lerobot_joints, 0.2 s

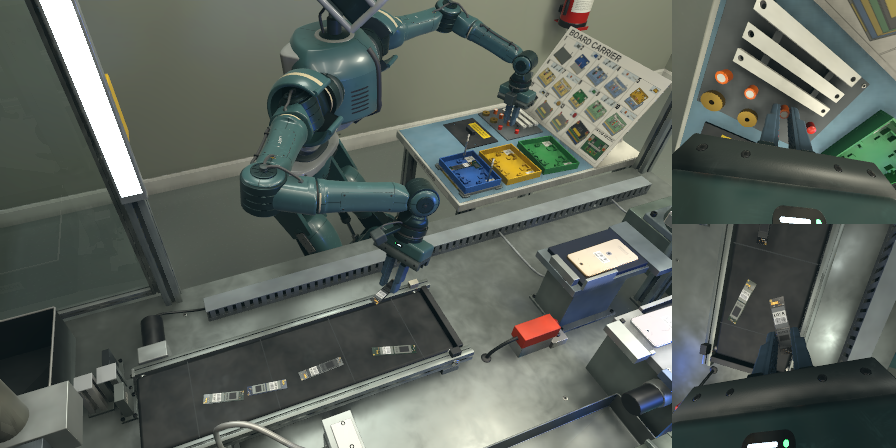R joints 110 78 -114 110 -102 99 138, 375 -460 89, -11 -34 -94, -96 29 0, 19. L joints 89 67 -105 82 92 -74 -100, 475 454 -1, 1 -1 -100, 91 -42 1, 13. Torso joints 346. Base. Camera 555 -1099 894, -31 65 -69, 90 43 -1
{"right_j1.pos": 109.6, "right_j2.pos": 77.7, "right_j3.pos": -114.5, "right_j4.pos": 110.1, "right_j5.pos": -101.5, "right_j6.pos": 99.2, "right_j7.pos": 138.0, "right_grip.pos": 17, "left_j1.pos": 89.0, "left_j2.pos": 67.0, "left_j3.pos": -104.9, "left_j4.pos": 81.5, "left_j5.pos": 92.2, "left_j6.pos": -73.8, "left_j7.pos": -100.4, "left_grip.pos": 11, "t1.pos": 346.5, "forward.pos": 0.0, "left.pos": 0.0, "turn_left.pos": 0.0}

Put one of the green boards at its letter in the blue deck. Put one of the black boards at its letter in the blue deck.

{"right_j1.pos": 111.2, "right_j2.pos": 72.4, "right_j3.pos": -114.0, "right_j4.pos": 115.4, "right_j5.pos": -100.2, "right_j6.pos": 98.3, "right_j7.pos": 133.1, "right_grip.pos": 12, "left_j1.pos": 89.0, "left_j2.pos": 67.0, "left_j3.pos": -104.9, "left_j4.pos": 81.5, "left_j5.pos": 92.3, "left_j6.pos": -73.8, "left_j7.pos": -100.4, "left_grip.pos": 7, "t1.pos": 346.0, "forward.pos": -0.2, "left.pos": 0.0, "turn_left.pos": 0.0}
